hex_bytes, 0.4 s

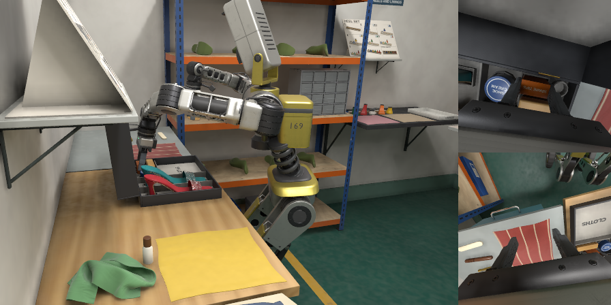R -165 349 1668, -9 99 -3, 30 -1 -95, 70. L -335 490 1376, -20 98 -8, -32 1 95, 49. Base. Camera 531, 1 30 95, 100 -2 0

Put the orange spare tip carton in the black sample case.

8008008008008008005D37FD7FC8098078017FE6AF800800800
